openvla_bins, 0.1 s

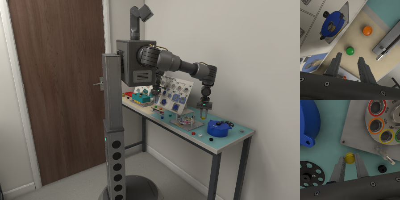R 413 130 1530, -1 95 30, -92 -13 37, 23. L 56 9 1862, -1 95 31, -47 27 -84, 40. Base. Camera 639, 1 -95 -30

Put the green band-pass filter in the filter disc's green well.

112 127 123 128 128 128 31 128 128 128 128 128 128 92 128 128 128
